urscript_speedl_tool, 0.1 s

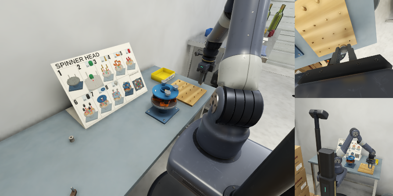R 333 426 755, -1 100 1, 71 0 71, 24. Base. Camera 1314, 2 60 80, 100 -3 0

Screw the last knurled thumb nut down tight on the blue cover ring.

speedl(in_tool([0.081, -0.191, -0.098, -0.01, -0.09, -1.71]), a=5)
rq_move(254)
set_base([0.000, 0.000, 0.00])
